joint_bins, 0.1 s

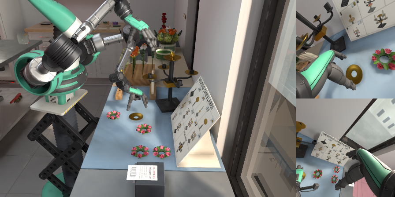R joints 126 28 -76 94 -93 102 -115, 452 -40 469, -1 0 -100, 100 0 -1, 96, tips 15 -12 123, 21 106 124, 4 106 125, -13 107 122, -28 104 102. L joints 113 28 -123 127 62 -89 141, 390 99 78, 1 0 -100, -79 -62 -1, 94, tips 15 9 124, 24 -99 126, 6 -102 125, -10 -40 66, -21 -39 60. Torso joints 292. Base. Camera 718 -1024 743, -20 86 -46, 97 23 1

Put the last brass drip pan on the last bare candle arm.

128 128 128 128 128 128 128 255 128 128 128 128 128 128 128 128 128 128 128 128 128 128 128 127 128 127 128 126 128 130 252 128 128 128 128 128 128 128 128 128 128 128 128 128 128 128 128 128 128 128
